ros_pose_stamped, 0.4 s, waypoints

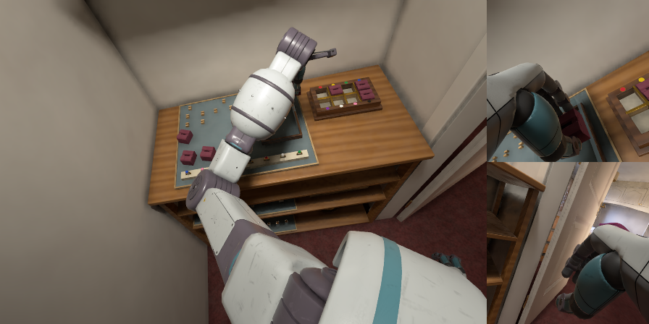R 428 -70 623, 56 12 -82, 83 -17 53, 30, tips 21 33 154, 30 83 155, 6 83 154. L 713 559 969, 1 1 -100, -78 -62 -2, 43, tips 21 -25 153, 30 -89 154, 6 -89 155. Base. Camera 61 249 1604, 38 40 -83, 51 -84 -18
right_pose: {position: {x: 0.4283, y: -0.0695, z: 0.6234}, orientation: {x: 0.719, y: 0.627, z: 0.262, w: 0.143}}
right_gripper: {position: 0.0297}
right_thumb: {thumb_x: 0.0210, thumb_y: 0.0330, thumb_z: 0.1537}
right_index: {index_x: 0.0297, index_y: 0.0835, index_z: 0.1550}
right_middle: {middle_x: 0.0059, middle_y: 0.0829, middle_z: 0.1543}
left_pose: {position: {x: 0.7126, y: 0.5594, z: 0.9687}, orientation: {x: -0.901, y: 0.434, z: -0.002, w: 0.008}}
left_gripper: {position: 0.0432}
left_thumb: {thumb_x: 0.0211, thumb_y: -0.0253, thumb_z: 0.1532}
left_index: {index_x: 0.0301, index_y: -0.0885, index_z: 0.1544}
left_middle: {middle_x: 0.0057, middle_y: -0.0892, middle_z: 0.1545}
base: {forward: 0.0000, left: 0.0000, turn_left: 0.000}

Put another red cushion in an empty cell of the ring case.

right_pose: {position: {x: 0.4288, y: -0.0703, z: 0.6245}, orientation: {x: 0.719, y: 0.628, z: 0.263, w: 0.142}}
right_thumb: {thumb_x: 0.0217, thumb_y: 0.0329, thumb_z: 0.1530}
right_index: {index_x: 0.0297, index_y: 0.0828, index_z: 0.1550}
right_middle: {middle_x: 0.0059, middle_y: 0.0830, middle_z: 0.1543}
left_pose: {position: {x: 0.7911, y: 0.5140, z: 0.9430}, orientation: {x: -0.909, y: 0.417, z: -0.007, w: 0.013}}
left_gripper: {position: 0.0285}
left_thumb: {thumb_x: 0.0223, thumb_y: -0.0426, thumb_z: 0.1500}
left_index: {index_x: 0.0299, index_y: -0.0773, index_z: 0.1522}
left_middle: {middle_x: 0.0058, middle_y: -0.0831, middle_z: 0.1531}
base: {forward: -0.0001, left: 0.0004, turn_left: 0.000}
